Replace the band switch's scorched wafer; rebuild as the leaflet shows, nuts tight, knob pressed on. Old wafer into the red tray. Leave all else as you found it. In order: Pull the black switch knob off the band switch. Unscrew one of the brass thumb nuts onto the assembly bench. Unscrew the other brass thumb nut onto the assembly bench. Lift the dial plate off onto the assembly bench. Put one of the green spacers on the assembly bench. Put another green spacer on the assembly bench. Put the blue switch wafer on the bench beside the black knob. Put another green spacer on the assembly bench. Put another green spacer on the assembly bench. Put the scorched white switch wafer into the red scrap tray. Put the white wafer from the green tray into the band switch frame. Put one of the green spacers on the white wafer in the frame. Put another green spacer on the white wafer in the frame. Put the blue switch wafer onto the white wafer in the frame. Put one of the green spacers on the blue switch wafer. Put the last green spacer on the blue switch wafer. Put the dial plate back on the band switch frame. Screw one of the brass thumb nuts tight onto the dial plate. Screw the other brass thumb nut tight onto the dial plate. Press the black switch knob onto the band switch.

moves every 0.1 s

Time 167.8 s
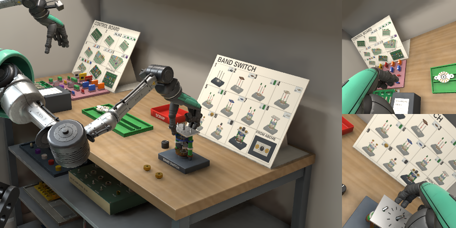C519 R511636607500600500579500561053t515514624i524581625m506581626r490540566l479539560e436619536 L395594702500600501461501408096t515512623i521394624m504394625r487393622l472396602e302567693

Rt500507500i499497500m500497499r500501498l500500498
R499499500t501512498i499495499m500496498r500500497
Rt501514498m500494499l501500497
Rt501514498i500492499m500492499r500500497l501500497
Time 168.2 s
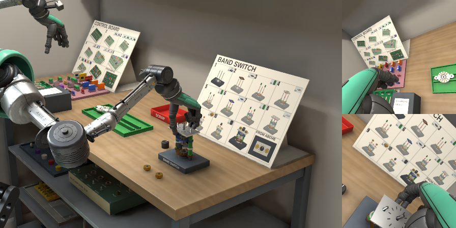C519 R511636607500600500579500561050t515516624i524581625m507581625r490540564l479539558e436619536 L394594702500600501461501408096t515512623i521394624m504394625r487393622l472396602e302567693

Ri499491499r500500497
Rr500500497l500500498
Rr500500497l500500498
hold
